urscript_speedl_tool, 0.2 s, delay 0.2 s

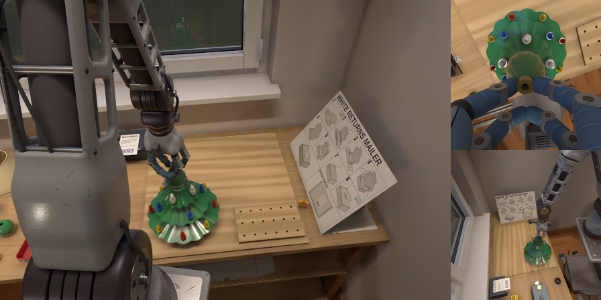R -160 619 519, 0 100 0, 97 0 -25, 11, tips 18 -13 146, 18 13 146, -18 5 146, -18 -5 145. Base. Camera 908, -1 73 69, 100 2 0

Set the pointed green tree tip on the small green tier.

speedl(in_tool([-0.001, 0.007, 0.027, 0.00, 0.00, -0.06]), a=5)
rq_move(255)
set_thumb([0.000, 0.000, 0.000])
set_index([0.000, 0.000, 0.000])
set_middle([0.000, 0.000, 0.000])
set_ring([0.000, 0.000, 0.000])
set_base([0.000, 0.000, 0.00])
